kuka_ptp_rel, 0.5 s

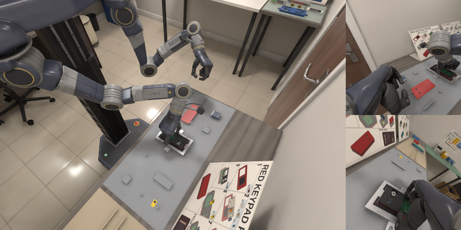R joints -54 44 22 52 -50 -112 121, 462 14 22, 8 -1 -100, -1 -100 1, 31, tips 16 15 108, 16 78 109, 6 45 64, -10 42 57, -22 41 51. L joints 47 15 1 105 59 -104 -28, 411 297 137, 8 -52 -85, -96 19 -21, 6, tips 18 -32 106, 18 -62 108, 6 -43 74, -10 -40 66, -21 -39 59. Torso joints 614. Base. Camera 685 -276 736, -34 45 -82, 81 58 -2

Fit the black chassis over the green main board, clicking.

R: PTP_REL {A1 0.11, A2 -0.55, A3 0.21, A4 -1.15, A5 0.46, A6 1.85, A7 1.38}
R: GRIP(15.4)
R: SET_thumb({thumb_x 0.4, thumb_y 5.0, thumb_z -2.5})
R: SET_index({index_x 1.3, index_y -4.8, index_z -4.1})
R: SET_middle({middle_x 0.0, middle_y 0.5, middle_z -1.3})
R: SET_ring({ring_x 0.5, ring_y 1.0, ring_z 0.0})
R: SET_little({little_x -0.2, little_y 1.3, little_z -1.3})
L: PTP_REL {A1 -0.13, A2 0.19, A3 -0.10, A4 -0.29, A5 -0.14, A6 0.17, A7 0.07}
L: GRIP(6.1)
